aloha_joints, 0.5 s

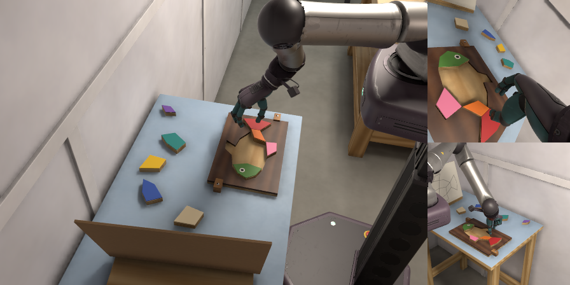R joints -33 83 -45 117 -41 -73 39, 447 12 70, 1 -1 -100, 81 59 0, 41, tips 15 19 124, 23 75 125, 7 75 125, -10 41 62, -22 40 56. Torso joints 880. Base. Camera 204 923 909, 26 -66 -71, -92 -38 1
[-0.577, 1.454, -0.783, 2.041, -0.712, -1.266, 0.677, 0.43, 0.015, 0.019, 0.124, 0.023, 0.075, 0.125, 0.007, 0.075, 0.125, -0.010, 0.041, 0.062, -0.022, 0.040, 0.056, 0.880, 0.000, 0.000, 0.000]

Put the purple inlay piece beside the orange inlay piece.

[-0.488, 1.475, -0.876, 1.593, -0.924, -1.095, 0.922, 0.44, 0.015, 0.018, 0.124, 0.023, 0.075, 0.125, 0.007, 0.075, 0.125, -0.010, 0.040, 0.065, -0.021, 0.040, 0.059, 0.880, 0.000, 0.000, 0.000]
